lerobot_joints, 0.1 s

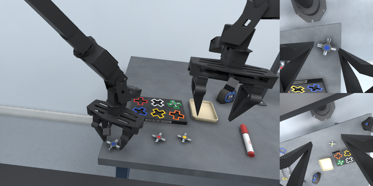R joints 62 30 69 4 81 64, 283 -24 190, -6 4 -100, 5 100 3, 66. L joints 46 27 113 0 40 23, 327 195 19, 1 -1 -100, 38 93 0, 56. Camera -30 131 410, 85 1 -53, 7 -99 9
{"right_j1.pos": 61.8, "right_j2.pos": 29.9, "right_j3.pos": 69.1, "right_j4.pos": 4.1, "right_j5.pos": 80.7, "right_j6.pos": 64.1, "right_grip.pos": 100, "left_j1.pos": 45.8, "left_j2.pos": 26.5, "left_j3.pos": 113.2, "left_j4.pos": 0.1, "left_j5.pos": 39.8, "left_j6.pos": 23.5, "left_grip.pos": 85}

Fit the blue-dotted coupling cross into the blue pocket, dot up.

{"right_j1.pos": 61.8, "right_j2.pos": 29.9, "right_j3.pos": 69.1, "right_j4.pos": 4.1, "right_j5.pos": 80.7, "right_j6.pos": 64.1, "right_grip.pos": 100, "left_j1.pos": 45.8, "left_j2.pos": 26.6, "left_j3.pos": 113.2, "left_j4.pos": 0.1, "left_j5.pos": 39.8, "left_j6.pos": 23.5, "left_grip.pos": 76}
